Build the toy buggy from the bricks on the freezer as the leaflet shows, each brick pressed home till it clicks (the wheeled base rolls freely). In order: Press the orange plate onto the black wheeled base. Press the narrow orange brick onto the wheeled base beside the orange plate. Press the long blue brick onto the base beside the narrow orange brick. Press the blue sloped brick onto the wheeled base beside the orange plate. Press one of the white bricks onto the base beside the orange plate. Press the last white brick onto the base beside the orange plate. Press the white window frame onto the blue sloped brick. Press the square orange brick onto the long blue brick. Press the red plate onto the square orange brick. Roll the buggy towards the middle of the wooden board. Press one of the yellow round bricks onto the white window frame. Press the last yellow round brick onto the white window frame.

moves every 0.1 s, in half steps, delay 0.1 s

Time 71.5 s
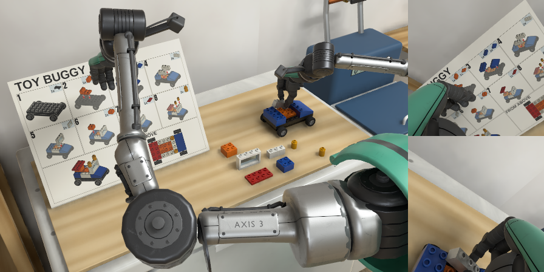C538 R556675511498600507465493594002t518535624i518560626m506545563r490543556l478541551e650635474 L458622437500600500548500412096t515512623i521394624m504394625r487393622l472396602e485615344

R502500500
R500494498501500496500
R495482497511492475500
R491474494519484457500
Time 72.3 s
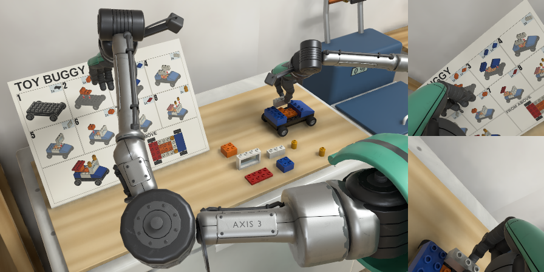C538 R556671511519597517457493590002t519535624i518559626m506545563r490543556l478541551e642631474 L458622437500600500548499412096t515512623i521394624m504394625r487393622l472396602e485615344

hold
R500498502497492503500
R503498503493484504500
R505498505491486506500
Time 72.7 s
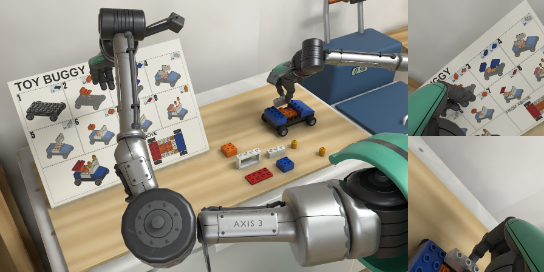C538 R556671511517597515452495588002t519535624i518559626m506545563r490543556l478541551e645631474 L458622437500600500548499412096t515512623i521394624m504394625r487393622l472396602e485615344

R505500505495490503500
R500504502497494503500
R498506500
R500506498
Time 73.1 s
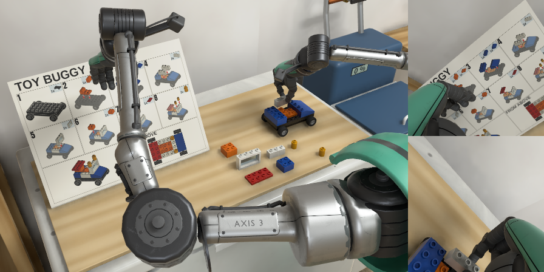C538 R556671512514598513448496585002t519535624i518559626m506545563r490543556l478541551e647631475 L458622437500600500548499412096t515512623i521394624m504394625r487393622l472396602e485615344

R500502498
R500500498
R498500498
R500504500
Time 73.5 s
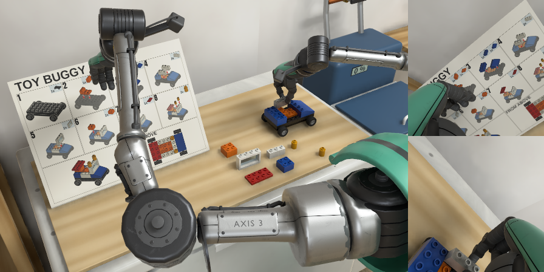C538 R556672511514598513448496585002t519535624i518559626m506545563r490543556l478541551e647632474 L458622437500600500548499412096t515512623i521394624m504394625r487393622l472396602e485615344

R502508500498500502500
R504512501496500509500e516504501
R505514503493500514500e525506501
R504512501494500511500
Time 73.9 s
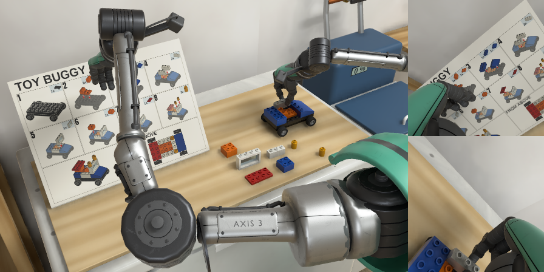C538 R556674512509599510448496585002t519535624i518559626m506545563r490543556l478541551e649633474 L458622437500600500548500412096t515512623i521394624m504394625r487393622l472396602e485615344

R504508499
R502504498
R500506498
R500506500
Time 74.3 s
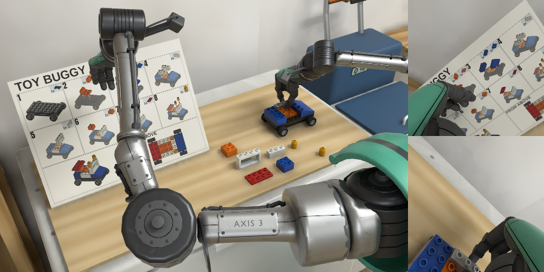C538 R556676511506599509448495585002t519535624i518559626m506545563r490543556l478541551e651634474 L458622437500600500548499412096t515512623i521394624m504394625r487393622l472396602e485615344

R500506500
R502506500
hold
hold
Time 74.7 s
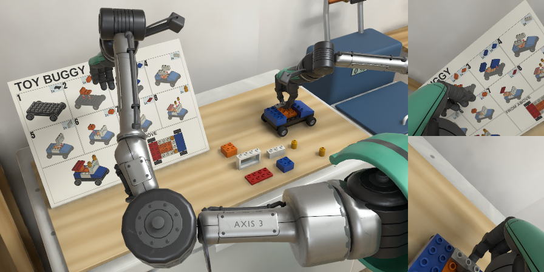C538 R556676511506599509448495585002t519535624i518559626m506545563r490543556l478541551e651634474 L458622437500600500548500412096t515512623i521394624m504394625r487393622l472396602e485615344

hold
Rt502523491i503474488
hold
R500504500t501514496i501484494
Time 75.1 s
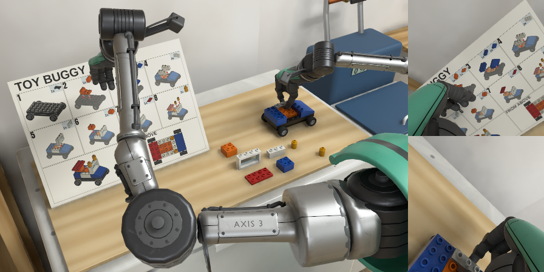C538 R556676511506599509448495585002t517535624i516559625m506545563r490543556l478541551e651634474 L458622437500600500548500412096t515512623i521394624m504394625r487393622l472396602e485615344

R500502500t501502499i502497499
R500500500t502499500i502501500
Rt502499500i502502500
Rt501498500i501502500
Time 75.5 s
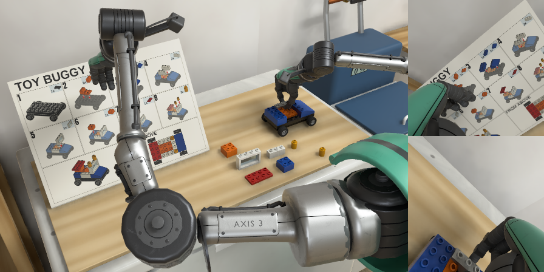C538 R556676511506599509448496585005t518533624i517562626m506545563r490543556l478541551e651634474 L458622437500600500548499412096t515512623i521394624m504394625r487393622l472396602e485615344

Rt501497500i501502500
R502496500t499493500i500505500m500499503r500499502l500499501
R502486500t497493501i498504500m500499506r500497503l500499503
R497476503498502500500m500500507r500498506l501497504
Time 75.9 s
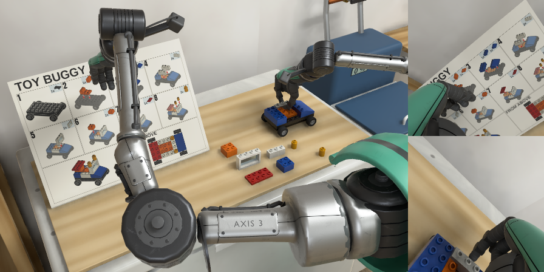C538 R556675511506599509448496585012t518528624i517566626m506544565r490541558l478541552e651633474 L458622438500600500548499412096t515512623i521394624m504394625r487393622l472396602e485615344

R486474511493506504500t497499500m500500506r500499504l501499505
R477480515489508506500i499500500m500500505r500500503
R477492517487508507500m500499504r500500502l500500503
R484502512491506504500r500500502
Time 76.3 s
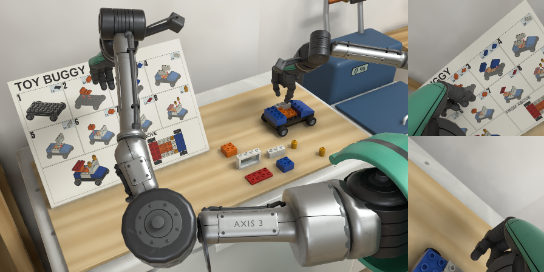C538 R552671514503600502453500588013t515527624i516567626m506544572r490540563l479539557e646632474 L458622437500600500548500412096t515512623i521394624m504394625r487393622l472396602e485615344

R493506506497504503500m500500502r500500502l500500502
R498508500r500500502
R502512500r500500502l500500502
R502516502
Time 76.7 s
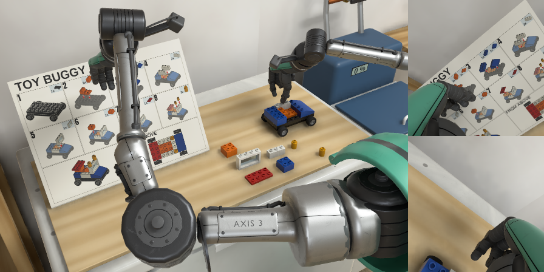C538 R551673514502600500454501589013t515527624i515567626m506544574r490540565l478539559e645633474 L458622437500600500548500412096t515512623i521394624m504394625r487393622l472396602e485615344

R500520502
R500524502
hold
R502516502
